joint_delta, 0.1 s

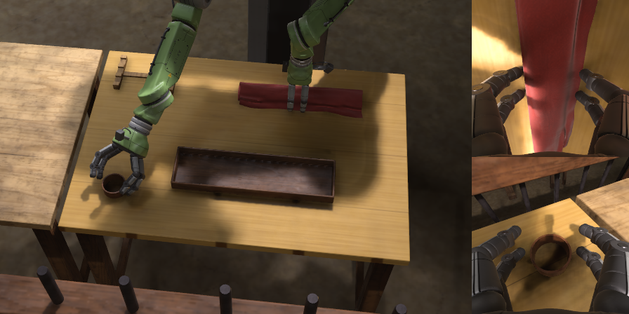R joints 15 27 0 40 128 14 -41, 721 -405 39, 79 -37 -50, -42 -91 0, 79, tips 18 -48 146, 18 48 147, -18 47 147, -18 -48 147. L joints -28 -23 33 85 142 115 -9, 350 55 15, 0 0 -100, 100 3 0, 78, tips 18 47 147, 18 -47 146, -18 -47 147, -18 47 146. Torso joints 749. Base. Camera 1654 54 1589, -56 -8 -83, -13 99 -1

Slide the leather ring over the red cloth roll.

R501510485495486489518499t500500500i500500500 L501500499499501498500501t500500500i500500500m500500500r500501500
